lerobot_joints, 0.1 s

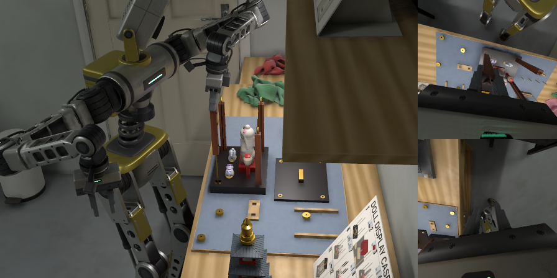R joints 108 101 -87 112 -85 111 -124, 284 -481 304, 0 0 -100, -70 -72 0, 31. L joints 116 27 -90 114 124 -88 112, 299 38 346, -13 -6 -99, -41 91 0, 20. Torso joints 464. Base. Camera 1111 -1239 1186, -46 71 -54, 86 51 -6
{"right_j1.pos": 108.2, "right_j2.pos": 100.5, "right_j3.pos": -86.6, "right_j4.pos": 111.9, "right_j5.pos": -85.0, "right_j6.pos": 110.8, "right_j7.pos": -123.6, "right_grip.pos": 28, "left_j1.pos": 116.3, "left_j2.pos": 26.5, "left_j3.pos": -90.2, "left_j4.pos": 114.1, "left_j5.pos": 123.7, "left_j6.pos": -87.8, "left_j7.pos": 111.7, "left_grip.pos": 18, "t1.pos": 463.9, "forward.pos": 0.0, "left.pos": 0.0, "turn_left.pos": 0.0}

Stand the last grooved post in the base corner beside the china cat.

{"right_j1.pos": 108.2, "right_j2.pos": 100.5, "right_j3.pos": -86.6, "right_j4.pos": 111.9, "right_j5.pos": -85.0, "right_j6.pos": 110.8, "right_j7.pos": -123.6, "right_grip.pos": 28, "left_j1.pos": 112.1, "left_j2.pos": 26.8, "left_j3.pos": -93.7, "left_j4.pos": 117.6, "left_j5.pos": 117.9, "left_j6.pos": -83.3, "left_j7.pos": 112.9, "left_grip.pos": 1, "t1.pos": 463.8, "forward.pos": 0.0, "left.pos": 0.0, "turn_left.pos": 0.0}
